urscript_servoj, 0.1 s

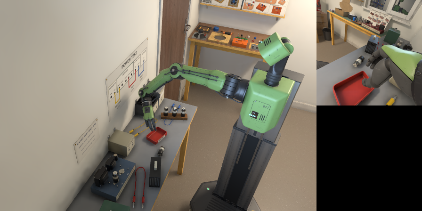R joints -61 77 52 72 61, 155 -564 107, -1 33 -94, 86 48 16, 38, tips 15 20 125, 24 74 126, 6 74 126, -10 40 66. Torso joints 773. Base. Camera 1237 104 1300, -67 -40 -63, -54 84 4
servoj([-1.0718, 1.3398, 0.9153, 1.2625, 1.0709])
rq_move(153)
set_thumb([0.015, 0.020, 0.125])
set_index([0.024, 0.074, 0.126])
set_middle([0.006, 0.074, 0.126])
set_ring([-0.010, 0.040, 0.066])
set_torso([0.773])
set_base([0.000, 0.000, 0.0000])

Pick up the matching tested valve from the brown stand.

servoj([-1.0908, 1.2734, 0.7402, 1.4685, 0.9579])
set_thumb([0.015, 0.021, 0.125])
set_base([0.000, 0.000, 0.0002])
